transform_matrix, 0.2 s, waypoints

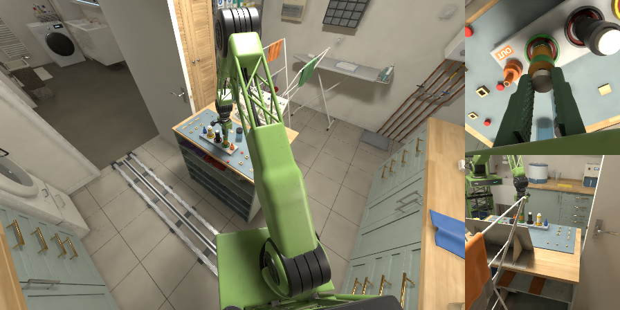R 853 119 975, 0 0 -100, 89 45 0, 22. Base. Head -8 50. Camera 17 184 1758, 64 -9 -77, -14 -99 0
matrix: -0.454 0.891 -0.003 0.853 0.891 0.454 -0.001 0.119 0.000 -0.003 -1.000 0.975; gripper: 0.022
base: 0.000 0.000 0.000
head: -0.139 0.872

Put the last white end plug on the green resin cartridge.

matrix: -0.453 0.891 -0.003 0.852 0.891 0.453 -0.001 0.119 0.000 -0.003 -1.000 0.966; gripper: 0.000
head: -0.136 0.872
